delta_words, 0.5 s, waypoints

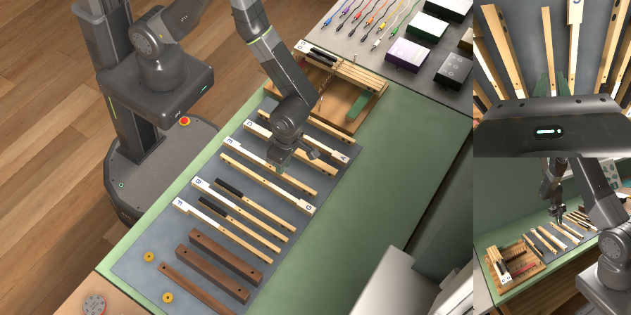R 119 1191 773, 0 100 0, -59 0 -81, 19. Base. Camera 1258, -1 83 56, 100 1 0

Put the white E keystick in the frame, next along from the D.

R down 33 away 1 tipaway 0 open 1 B500500500
